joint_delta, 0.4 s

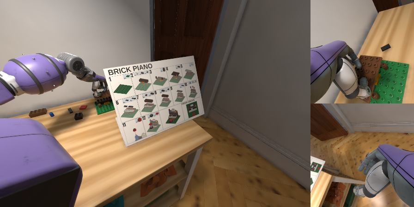R joints 108 74 -37 91 -70 90 -118, 508 -315 270, -14 81 -56, 85 -19 -48, 37, tips 15 21 124, 24 73 125, 6 72 125, -10 40 66. L joints 1 87 38 82 78 -57 14, 492 610 72, -1 0 -100, -93 -37 1, 16, tips 17 -25 107, 17 -67 108, 6 -45 63, -11 -43 56. Torso joints 261. Base. Head 35 35. Camera 201 50 400, 67 47 -57, 57 -82 0

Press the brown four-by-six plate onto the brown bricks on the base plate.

R500500500500501500500501t500500500i500499500m500500500r500500500 L467528443476540593500485t500495498i501507497m500500500r500500500 B500500500 E499500
